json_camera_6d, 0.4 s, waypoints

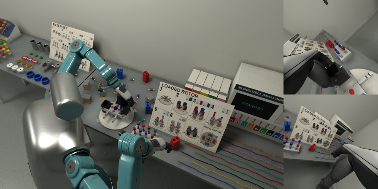R 54 246 835, 0 68 74, 89 -34 31, 96, tips 15 -12 123, 21 106 124, 4 106 125. L -98 62 1216, 0 68 74, -89 -33 30, 34, tips 14 -20 124, 22 -70 125, 5 -70 125. Base. Camera 1092, 0 -68 -74
{"right": {"position": [0.054, 0.246, 0.835], "rotation": [-0.461, -0.654, 0.600, 0.887, -0.340, 0.312], "gripper": 0.096, "thumb": [0.015, -0.012, 0.123], "index": [0.021, 0.106, 0.124], "middle": [0.004, 0.106, 0.125]}, "left": {"position": [-0.098, 0.062, 1.216], "rotation": [-0.448, 0.659, -0.605, -0.894, -0.329, 0.304], "gripper": 0.034, "thumb": [0.014, -0.020, 0.124], "index": [0.022, -0.070, 0.125], "middle": [0.005, -0.070, 0.125]}, "base": [0.000, 0.000, 0.000]}

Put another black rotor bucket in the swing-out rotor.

{"right": {"position": [0.054, 0.246, 0.834], "rotation": [-0.462, -0.654, 0.600, 0.887, -0.340, 0.312], "gripper": 0.096, "thumb": [0.015, -0.012, 0.123], "index": [0.021, 0.106, 0.124], "middle": [0.004, 0.106, 0.125]}, "left": {"position": [-0.097, 0.067, 1.222], "rotation": [-0.448, 0.658, -0.605, -0.894, -0.329, 0.304], "gripper": 0.020, "thumb": [0.016, -0.042, 0.118], "index": [0.020, -0.056, 0.122], "middle": [0.004, -0.063, 0.123]}, "base": [0.000, 0.000, 0.000]}
